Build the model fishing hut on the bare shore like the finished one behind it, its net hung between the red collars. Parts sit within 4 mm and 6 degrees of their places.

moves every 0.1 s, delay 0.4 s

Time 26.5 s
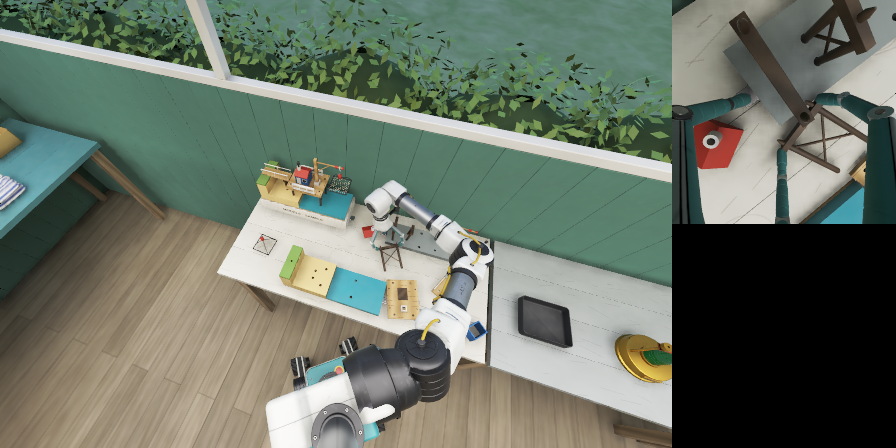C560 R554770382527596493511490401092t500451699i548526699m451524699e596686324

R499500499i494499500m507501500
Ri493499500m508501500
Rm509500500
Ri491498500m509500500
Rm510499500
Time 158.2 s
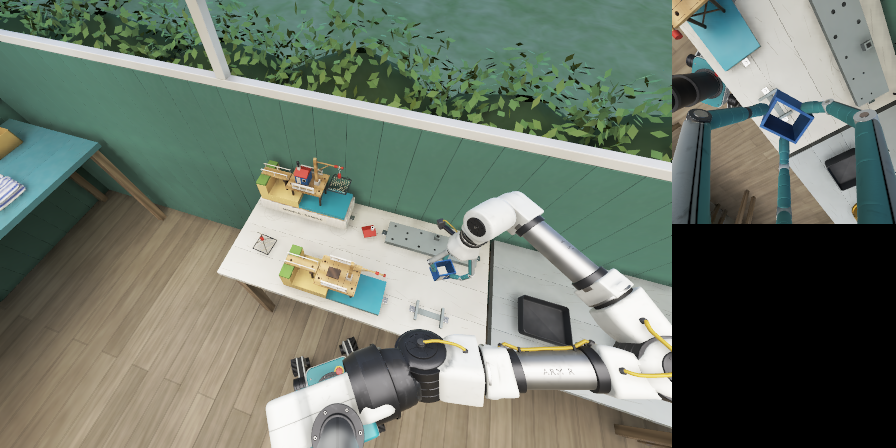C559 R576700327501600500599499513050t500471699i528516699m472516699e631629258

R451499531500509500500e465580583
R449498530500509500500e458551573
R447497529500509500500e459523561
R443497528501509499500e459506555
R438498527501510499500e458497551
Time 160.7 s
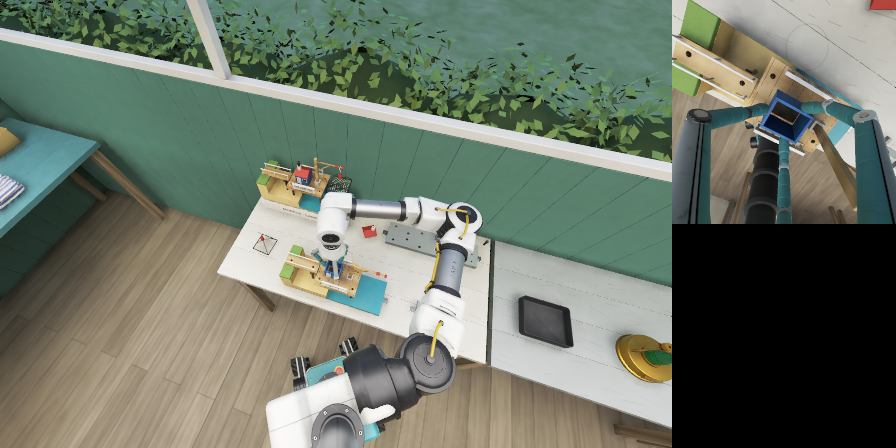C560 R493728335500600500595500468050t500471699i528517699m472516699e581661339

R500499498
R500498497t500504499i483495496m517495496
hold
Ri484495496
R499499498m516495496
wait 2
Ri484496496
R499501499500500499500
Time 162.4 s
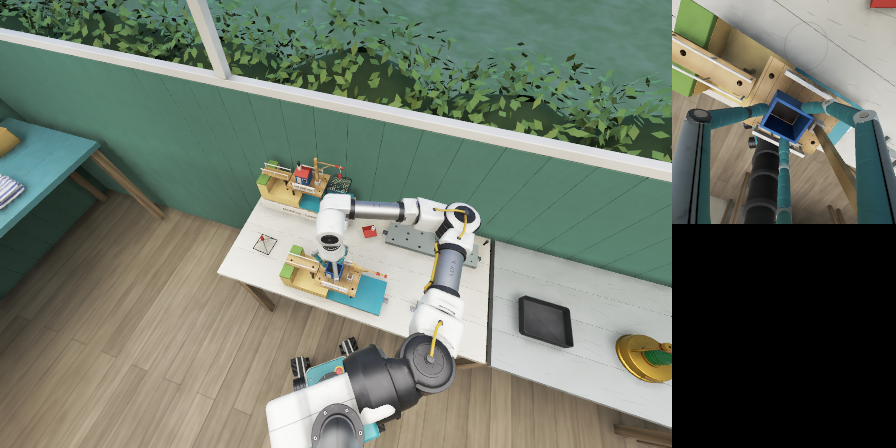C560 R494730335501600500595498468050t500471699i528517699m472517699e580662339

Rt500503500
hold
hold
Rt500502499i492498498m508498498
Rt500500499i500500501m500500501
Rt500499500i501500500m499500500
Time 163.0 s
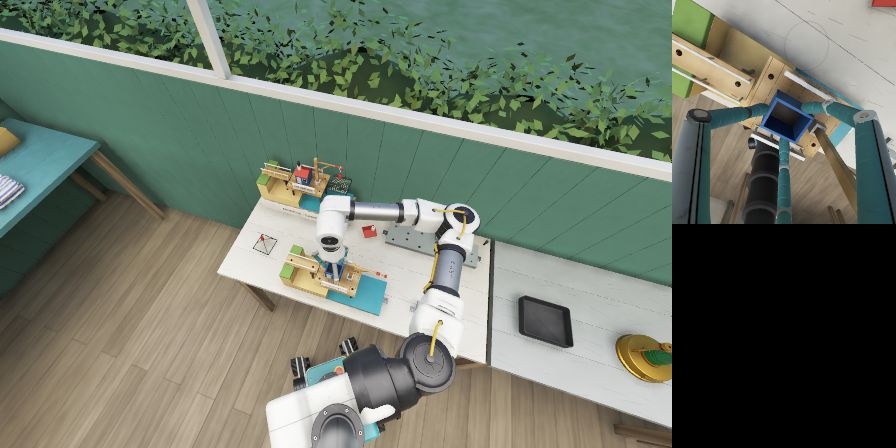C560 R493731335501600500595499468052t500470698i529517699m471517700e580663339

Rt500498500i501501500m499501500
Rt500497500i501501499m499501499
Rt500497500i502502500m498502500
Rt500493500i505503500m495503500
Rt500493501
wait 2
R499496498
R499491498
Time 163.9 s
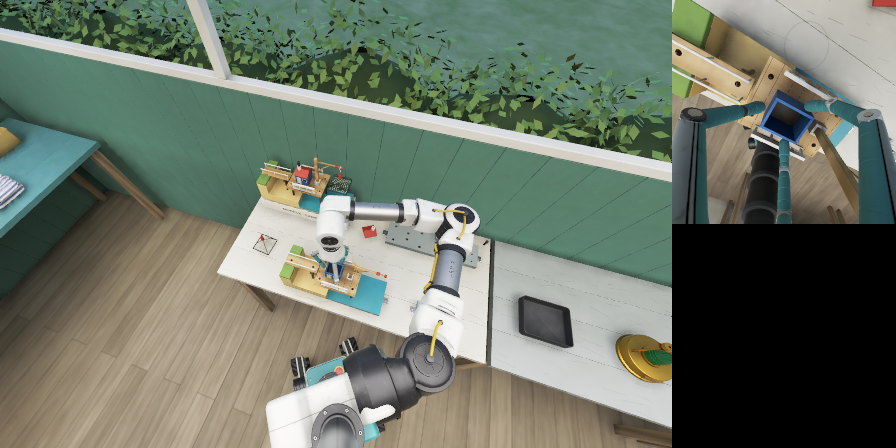C560 R493732335501600500595499468065t500462699i534520699m466520699e580663339

R499485499
R499482499
R499484499
hold
hold
hold
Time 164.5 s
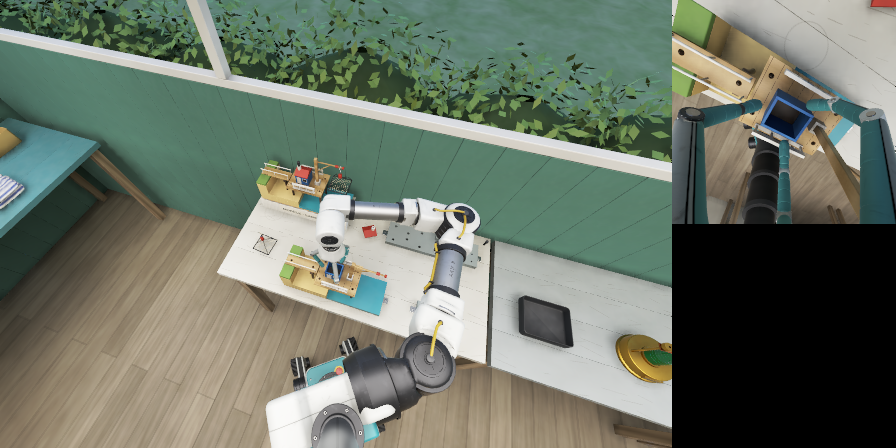C560 R493729335501600500595499468067t500460699i535521699m465521699e580661340

hold
R500490501500499500500t500503500i498498500m502498500
R501482504500497500500t500508500i493496500m507496500
R504475516500491500500t500512500i490494500m510494500e507487497
R507473527500484500500t500512500i490494500m510494500e509486496
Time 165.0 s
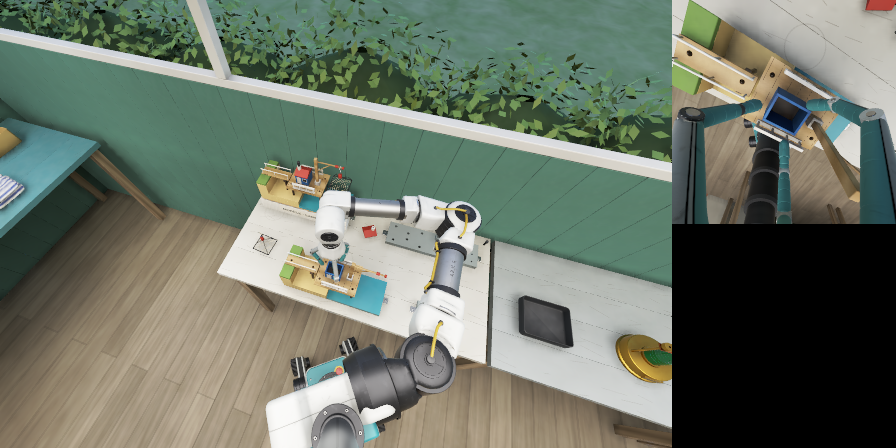C560 R493726335501600500595499468067t500460699i535521699m465521699e580660340

R509477537500479500500t500505500i491495500m509495500e511489495
R511484541500476500500t500505500i497498500m504498500e513492494
R511490542500475500500t500501500i501500500m499500500e510496495
R512495543501475500500t500505499i496497499m505497499
R513497542501475500500t500501500i499499500m502499500
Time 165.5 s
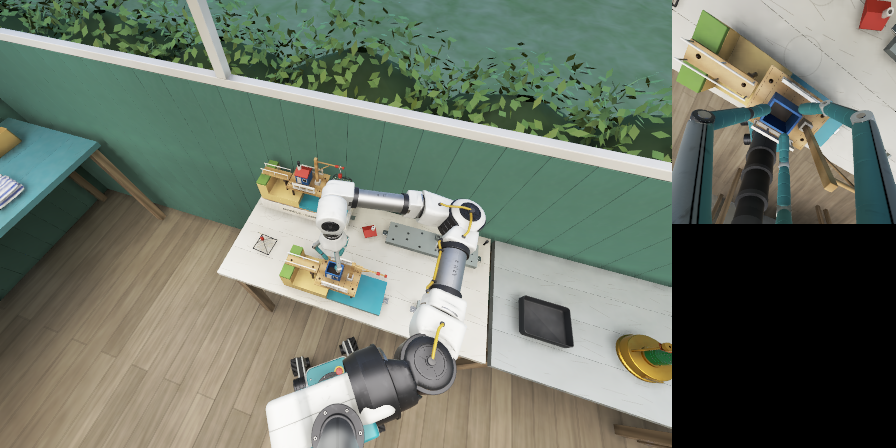C560 R496718342502600500598498481038t500475699i522513699m478513699e582656339

R514498541500475501500t500503500i498499500m503499500
R516499539500475501500t500499501i500500501m499501501
R518499538500474500500t500499500
R521499537501474500500
R523499535501474500500
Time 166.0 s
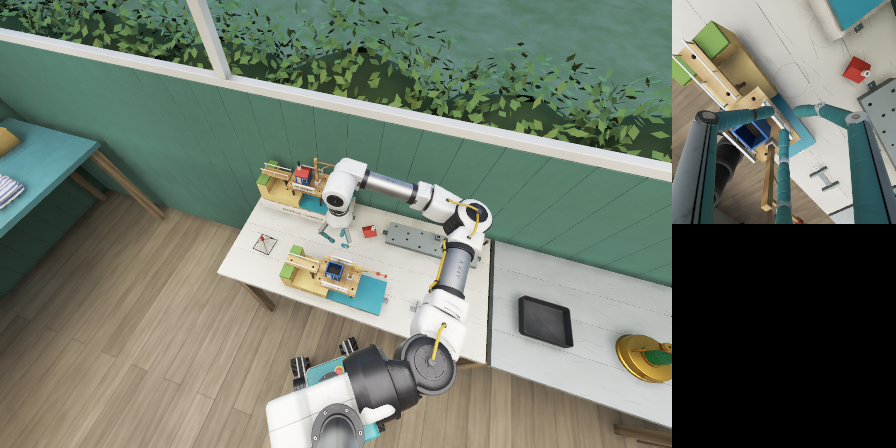C560 R500716359501600500599499515031t500479699i520511699m481511699e584655338

R526499533501475500500
R528499531501475500500
R530499530500475500500
R532499528500474500500
R535499527500474500500
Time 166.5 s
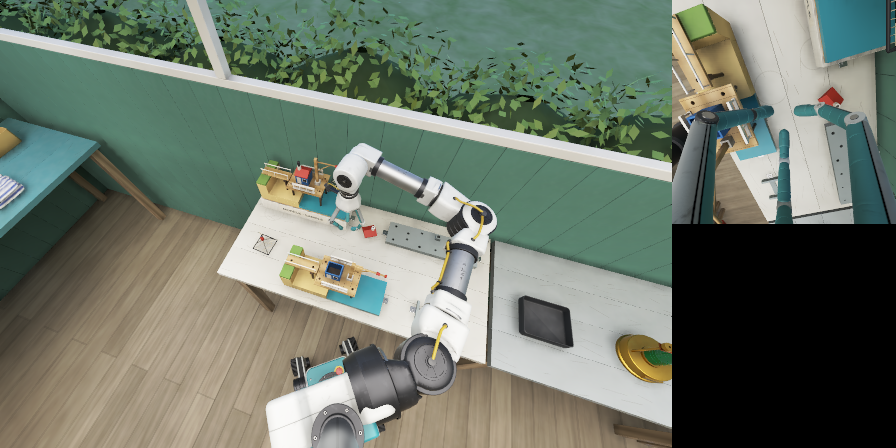C560 R509716374501600500588500548032t500478699i519511700m481512700e587655336

R536501525501474500500
R537508524501475500500
R537518523501475500500
R535535521500477500500
R531549519500480500500
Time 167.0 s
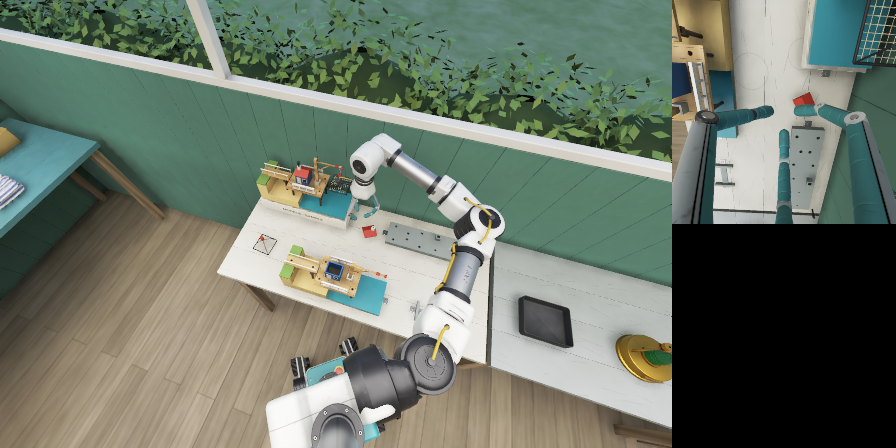C560 R522716386500600500566500575032t500478699i519511700m481512700e592655333

R524562515500484500500e507518494
R518568511501488500500
R512570506501492500500
R507568503501495500500
R504556500501497500500
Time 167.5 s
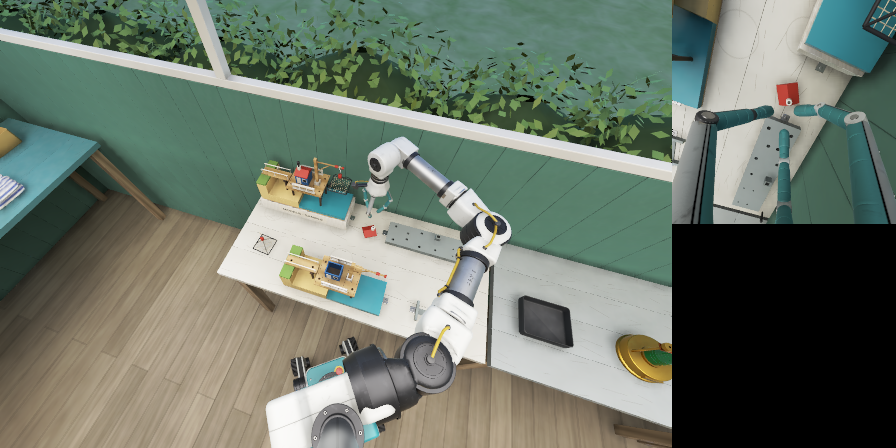C560 R535730395500600499540501592032t500478699i519511700m481512700e596660330

R501542500
R500524499
hold
hold
hold
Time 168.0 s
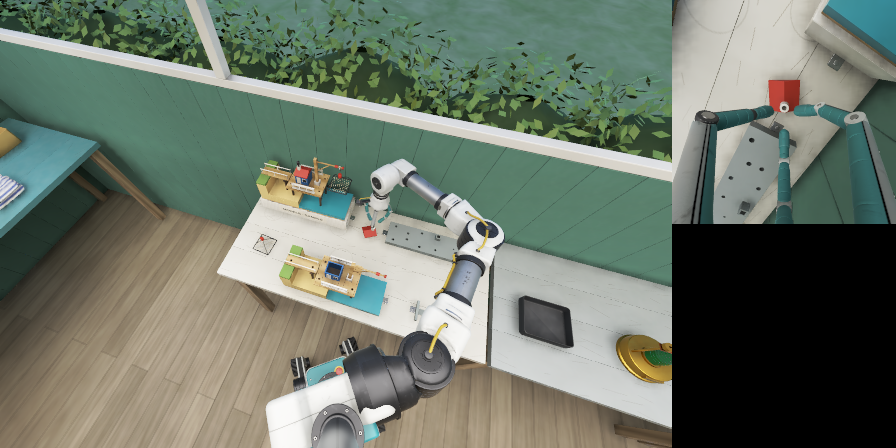C560 R539755397500600500533500594032t500478699i519511700m481512700e595668329

hold
R499505499
R499511499
R499517499
R499518499
R500513499
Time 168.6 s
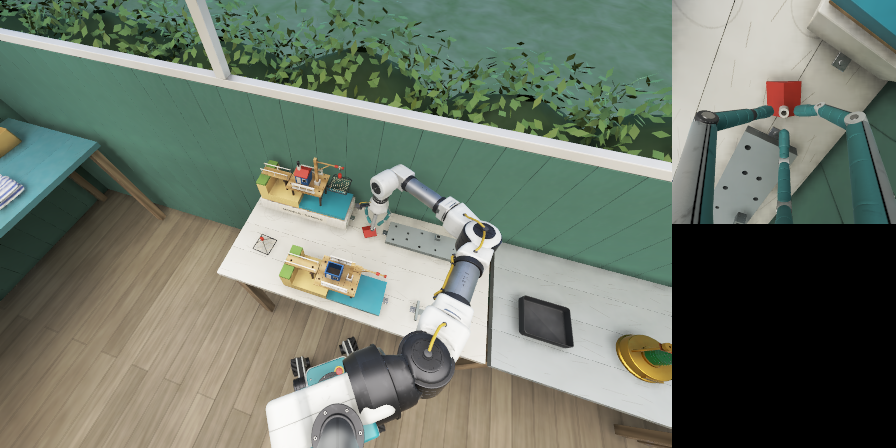C560 R539759397500600500533500594032t500478699i519511700m481512700e595669329

hold
R500501499
hold
hold
Rt500502500i497499500m503498500
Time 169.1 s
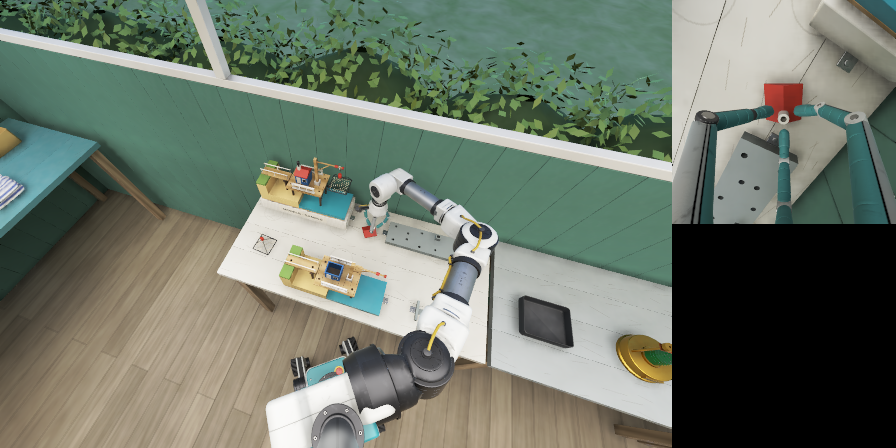C560 R538765397500600500533500594032t500478699i519511700m481512700e594672329

Rt500508500i493496500m508495500
Rt500511500i489494500m511494500
Rt500501500i498499499m503498499
Rt500506498i492495497m508495497
Rt500508497i490494496m510494496
hold
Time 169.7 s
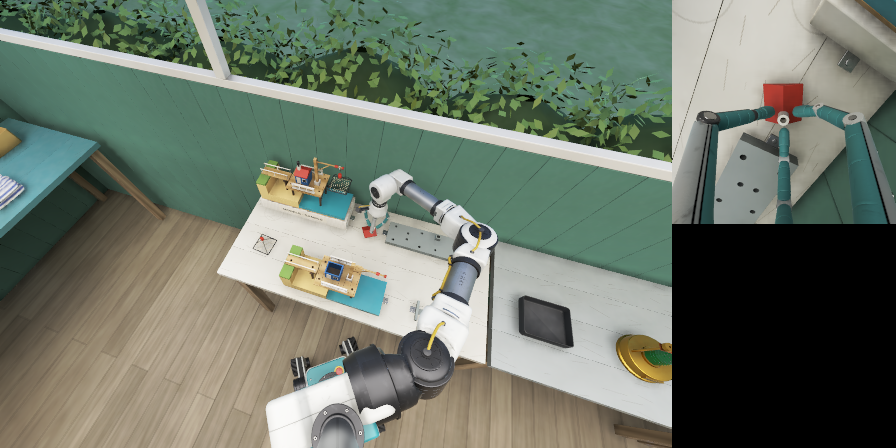C560 R539765397500600500533500594020t500483699i514508700m486508700e594672329

hold
R499490499m508495497
R499480498500501500500
R498462497500503500500t500508498i491494497m509494497
R496448495500506500500
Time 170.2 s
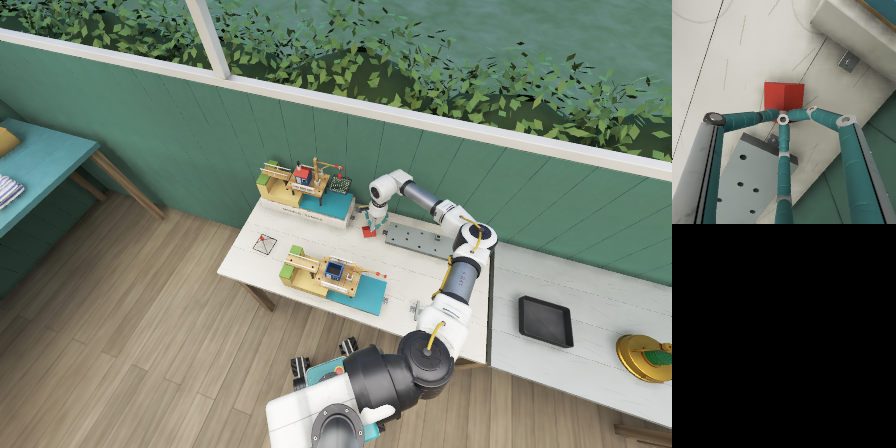C560 R539765397500600500533500594010t500487699i509506698m491506699e594672329

R494439492500512500500i491494496m509494496
R491438489500517500500
R490445486500521500500t500509497i490493496m510494496
R489453485500523500500
R488462484500524500500
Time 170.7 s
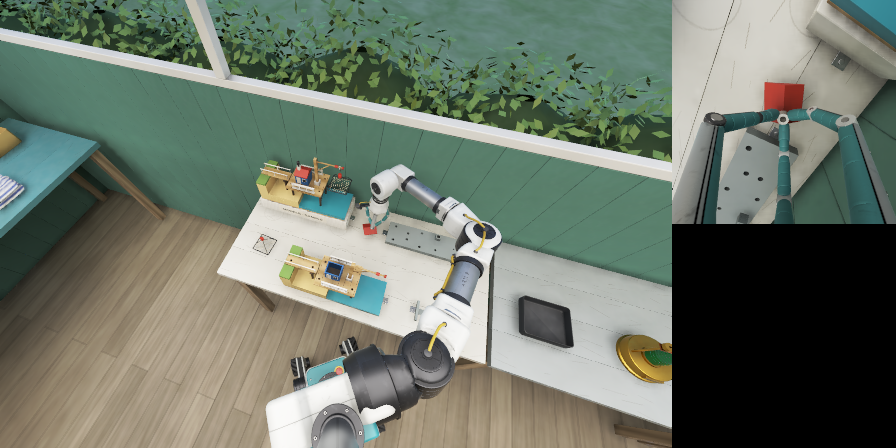C560 R538754396500600501536500593010t500487699i509506699m491505699e596667329

R488468484500524500500
R488473484499525500500m510493496
R488476484499525500500i489492495e499491501
R488480484499525500500t500510496m511492495
R488483484500525500500
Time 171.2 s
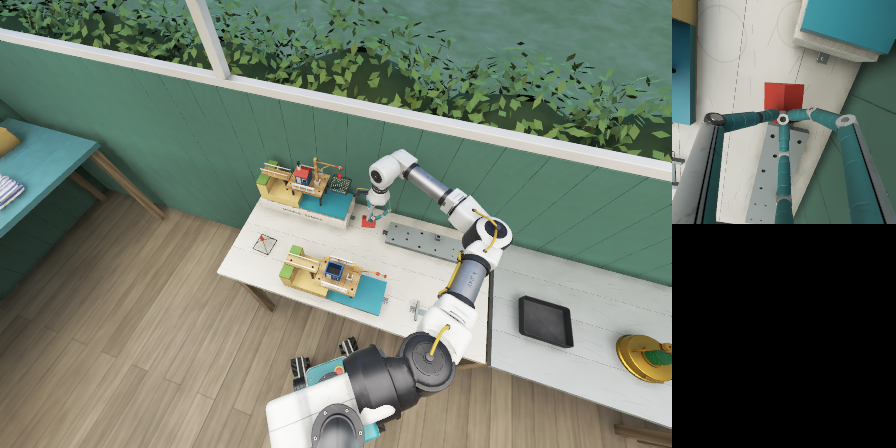C560 R534735391500600501562499579010t500487699i509506699m491505699e598661328

R488485483500525500500
R488485484500525500500
R488487484500525500500
R488488484500525500500
R488489484499525500500
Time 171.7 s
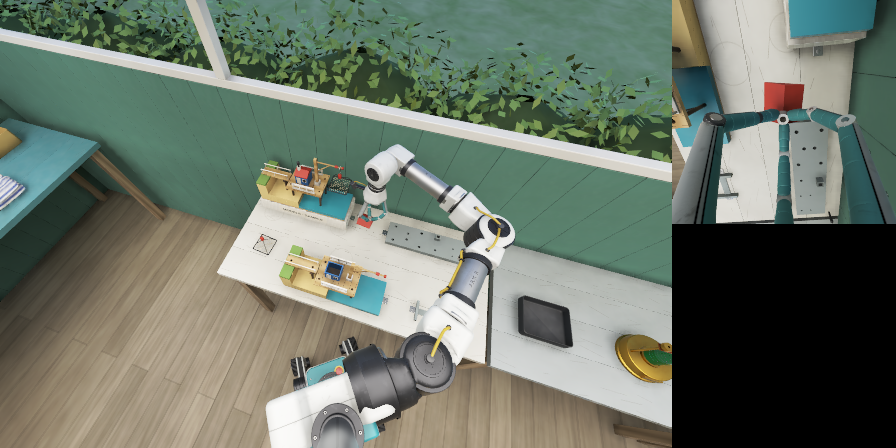C560 R530727386500600501585500553010t500487698i509506699m491505699e598659329

R488490484499525500500
R488491484500525500500
R488492484500525500500
R488493483500525500500
R488493484500525500500
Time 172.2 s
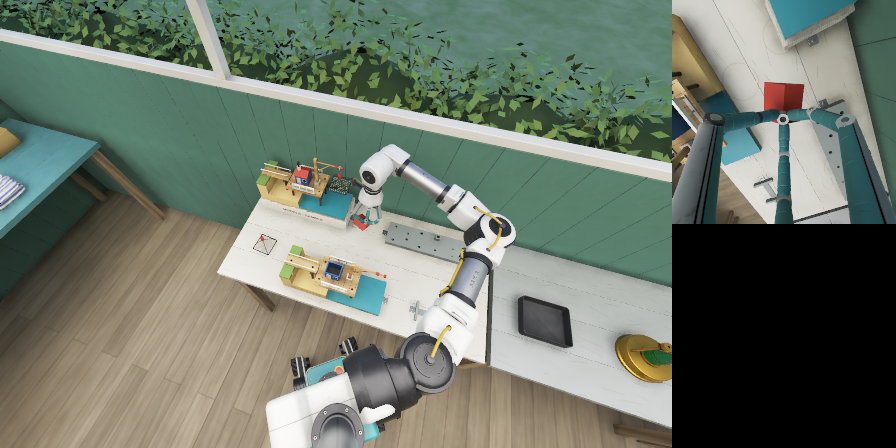C560 R525723380500600500598500521010t500487698i509506699m491505699e597658329

R487494484500525500500
R487494484500525500500e499497501
R488495484500525500500
R488495484500525500500
R488495484500525500500
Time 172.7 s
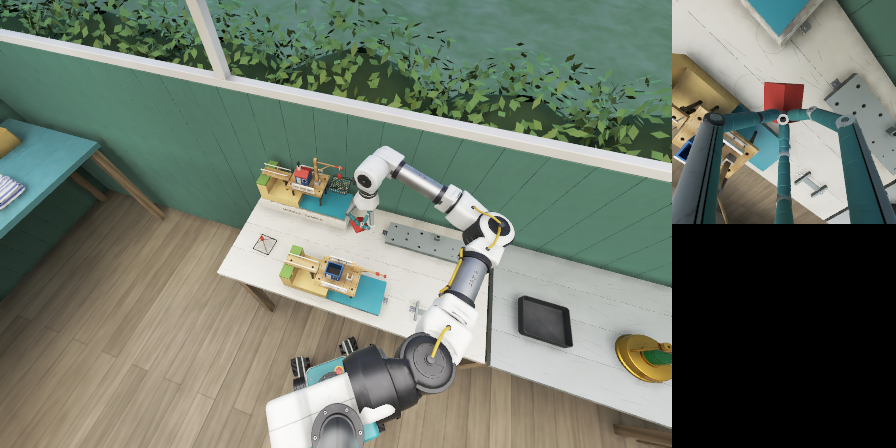C560 R521720374500600500599500487010t500487698i509506699m491505699e596658330

R489495484499524500500
R491496488499517500500t500509498i489491495
hold
R497499496500504500500
R499499498
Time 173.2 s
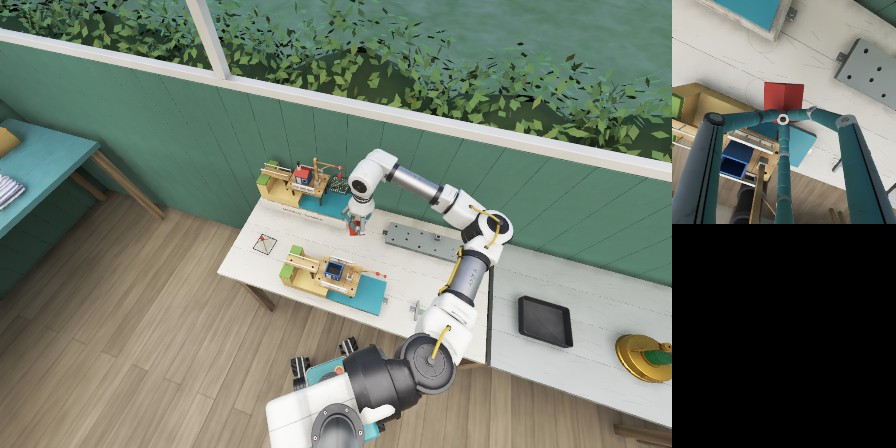C560 R516718368500600501589500454010t500487698i509506699m491505699e595657331

hold
hold
R496498494500507500500
R492497490500515500500
R489496486500521499500t500511496m510493496
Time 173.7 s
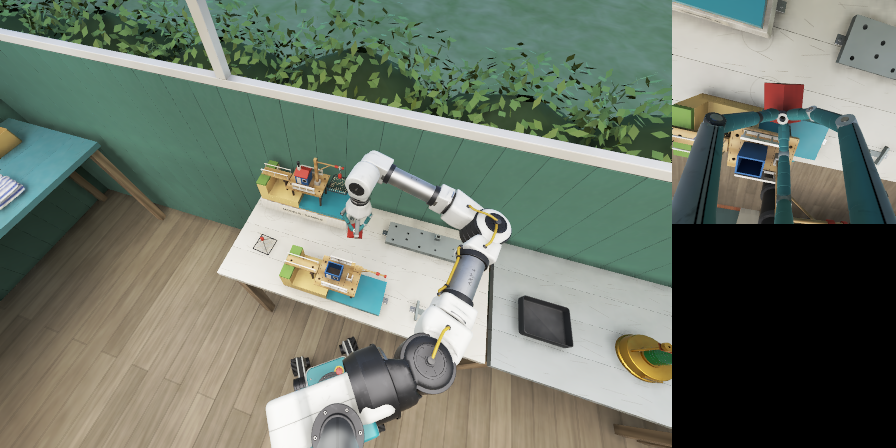C560 R515718366500600500583500444010t500486699i510505699m492505698e595657331

R488495484500524499500
R488495484500525499500
R488495484500525500500
R488495484500525500500
R488495484500525500500
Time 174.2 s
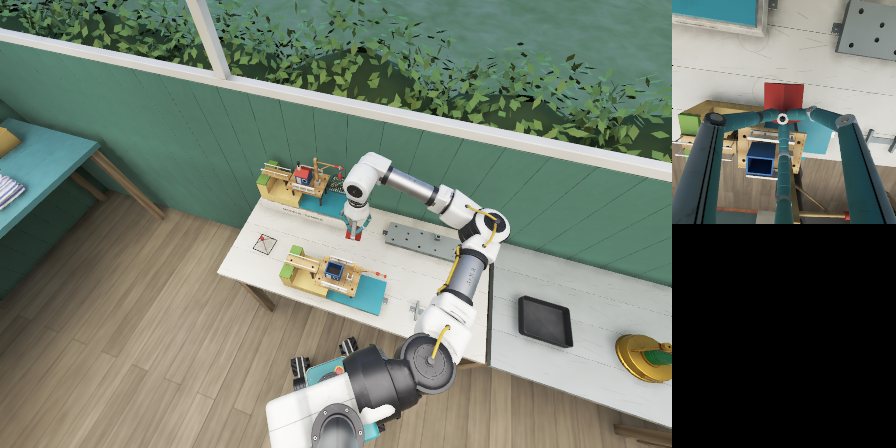C560 R512717363500600500571500429010t500486699i510505699m491505698e593657332

R488496484500525500500e497496502
R488496484500525500500
R488496483500525500500
R488496483500525500500
R488496484500525500500
